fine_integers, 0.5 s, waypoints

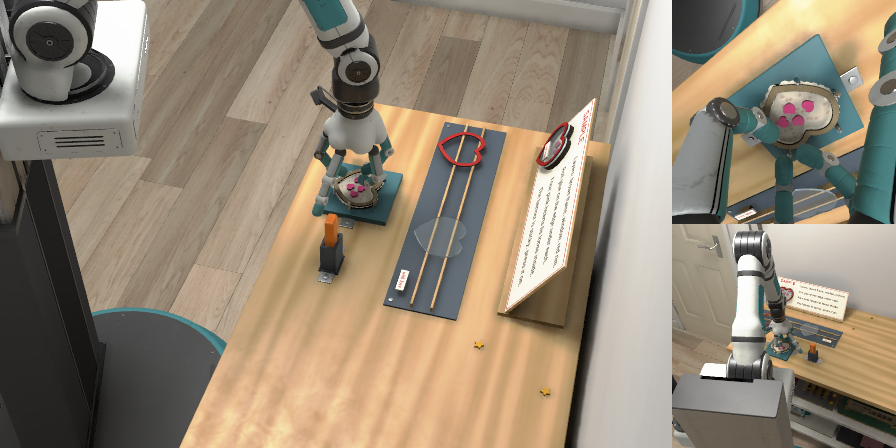R 509 13 55, 0 0 -100, 95 -30 0, 24, tips 0 -20 133, 112 -37 130, 12 16 133, -12 16 133, -113 -36 129. Base. Camera 409 -1326 1273, 4 71 -70, 100 -6 -1
50934,1336,5476,25296,18621,-24,2449,0,-2030,13326,11189,-3659,12985,1194,1615,13306,-1200,1644,13321,-11276,-3646,12896,0,0,0

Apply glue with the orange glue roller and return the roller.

50943,1337,5475,25305,18606,-20,15810,0,-8991,14630,8581,-2818,14695,5282,7272,14626,-5294,7272,14645,-8587,-2759,14702,-2,-1,0
